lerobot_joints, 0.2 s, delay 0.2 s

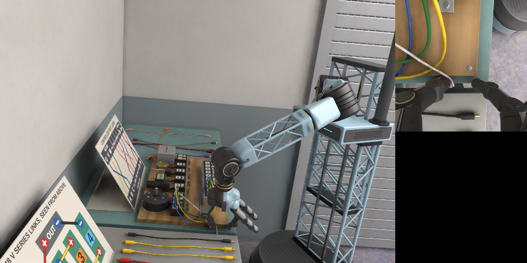R joints -54 81 -56 70 -123 -69 21, 762 320 848, -14 -16 -98, -91 42 6, 36, tips 0 -31 176, 30 125 157, 0 29 178, -30 122 159. Torso joints 625. Base. Camera 1379 1370 1612, -40 -86 -32, -91 40 8
{"j1.pos": -54.0, "j2.pos": 81.3, "j3.pos": -56.4, "j4.pos": 69.8, "j5.pos": -123.0, "j6.pos": -69.5, "j7.pos": 21.2, "grip.pos": 24, "thumb_x.pos": 0.0, "thumb_y.pos": -30.8, "thumb_z.pos": 176.3, "index_x.pos": 30.3, "index_y.pos": 124.8, "index_z.pos": 156.7, "middle_x.pos": 0.0, "middle_y.pos": 28.7, "middle_z.pos": 177.7, "ring_x.pos": -30.3, "ring_y.pos": 122.5, "ring_z.pos": 159.0, "t1.pos": 624.8, "forward.pos": 0.0, "left.pos": 0.0, "turn_left.pos": 0.0}

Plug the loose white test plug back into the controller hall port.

{"j1.pos": -54.0, "j2.pos": 81.3, "j3.pos": -56.4, "j4.pos": 69.7, "j5.pos": -123.0, "j6.pos": -69.5, "j7.pos": 21.3, "grip.pos": 22, "thumb_x.pos": 0.0, "thumb_y.pos": -29.1, "thumb_z.pos": 176.0, "index_x.pos": 30.3, "index_y.pos": 125.0, "index_z.pos": 156.4, "middle_x.pos": 0.0, "middle_y.pos": 28.8, "middle_z.pos": 177.6, "ring_x.pos": -30.3, "ring_y.pos": 126.0, "ring_z.pos": 155.6, "t1.pos": 624.8, "forward.pos": -0.1, "left.pos": 0.0, "turn_left.pos": 0.0}
